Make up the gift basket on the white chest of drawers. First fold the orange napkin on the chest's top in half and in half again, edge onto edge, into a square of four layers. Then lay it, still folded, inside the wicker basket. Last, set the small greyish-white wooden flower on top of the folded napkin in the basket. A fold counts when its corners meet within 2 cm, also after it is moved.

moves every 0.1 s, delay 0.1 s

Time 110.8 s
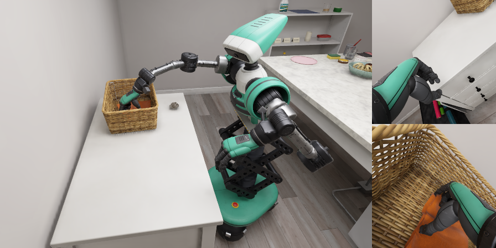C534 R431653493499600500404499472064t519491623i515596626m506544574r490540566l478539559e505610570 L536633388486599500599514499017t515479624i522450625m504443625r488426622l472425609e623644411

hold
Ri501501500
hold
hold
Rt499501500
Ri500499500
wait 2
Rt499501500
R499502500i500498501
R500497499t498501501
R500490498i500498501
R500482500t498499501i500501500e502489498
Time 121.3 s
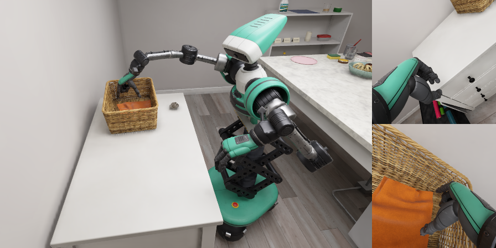C534 R425641523508600500400508500071t515488623i515606624m506544574r490540566l478539559e505603584 L536633388486599500599514499017t515479624i522450625m504443625r488426622l472425609e623644411

hold
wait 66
R499511500
R499521500
R499522500
R499517499
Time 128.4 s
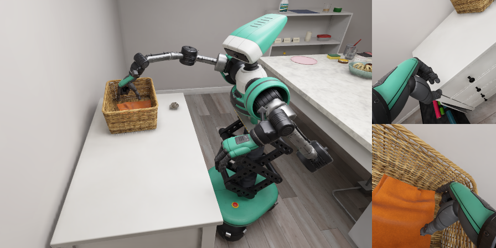C534 R424645523508600500400508500071t515488623i515606624m506544574r490540566l478539559e505605585 L536633388486599500599514499017t515479624i522450625m504443625r488426622l472425609e623644411

R500514499
R500512500
R500507500
hold
R500504501
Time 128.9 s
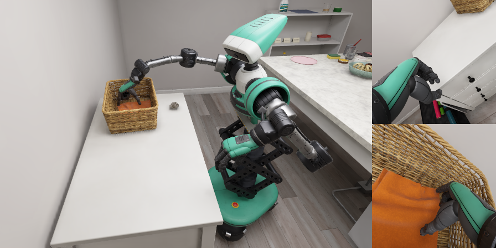C534 R424652523508600500400508500072t515488623i515607623m506544574r490540566l478539559e504608586 L536633388486599500599514499017t515479624i522450625m504443625r488426622l472425609e623644411

hold
hold
R501504501i501498501e501497500
R503504502
R504504502
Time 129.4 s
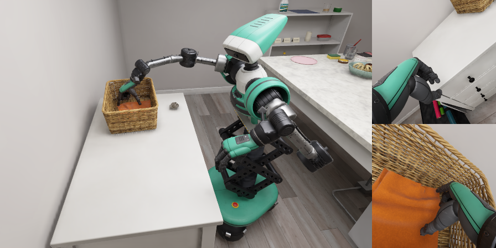C534 R424652523507600500400507500072t515488623i515607623m506544574r490540566l478539559e504607586 L536633388486599500599514499017t515479624i522450625m504443625r488426622l472425609e623644411

R505503502i500496501
R505503502i500495502
R505503502i500494502
R504503502
Ri500493502
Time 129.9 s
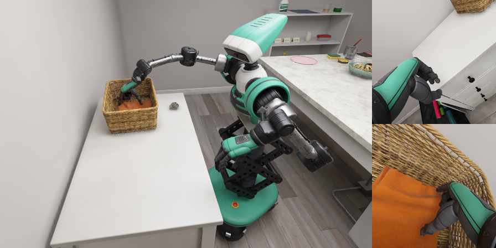C534 R426652524507600500400507500073t515488623i516609623m506544574r490540566l478539559e504607589 L536633388486599500599514499017t515479624i522450625m504443625r488426622l472425609e623644411

Ri500493502
hold
Ri500494502
hold
R501501501
R501497501
R501489500
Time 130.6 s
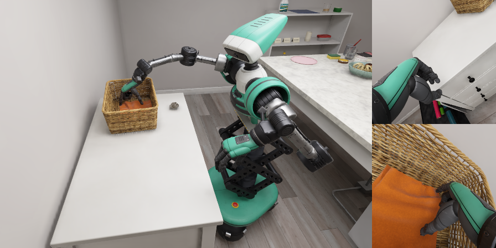C534 R427652524507600500400507500071t515488623i515605624m506544574r490540566l478539559e505607589 L536633388486599500599514499017t515479624i522450625m504443625r488426622l472425609e623644411

R501481500
R501478500i500502499
R501479500i500504499
R500486500i500505499
R500494500
